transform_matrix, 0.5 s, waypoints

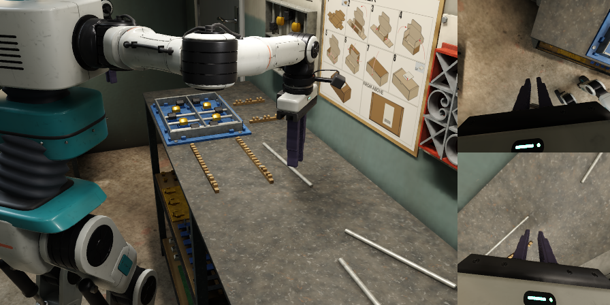R 183 -590 82, 0 0 -100, -99 13 0, 22. L 625 216 81, 0 0 -100, -42 -91 0, 17. Base. Camera -743 -789 552, 84 33 -43, 36 -93 -2
right matrix: -0.134 -0.991 0.005 0.183 -0.991 0.135 0.002 -0.590 -0.003 -0.004 -1.000 0.082; gripper: 0.022
left matrix: 0.909 -0.417 -0.004 0.625 -0.417 -0.909 0.002 0.216 -0.005 0.000 -1.000 0.081; gripper: 0.017
base: 0.000 0.000 0.000

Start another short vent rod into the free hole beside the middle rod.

right matrix: -0.363 -0.932 0.003 0.059 -0.932 0.363 -0.003 -0.743 0.002 -0.004 -1.000 0.077
left matrix: 0.909 -0.417 -0.004 0.625 -0.417 -0.909 0.003 0.216 -0.005 -0.001 -1.000 0.082
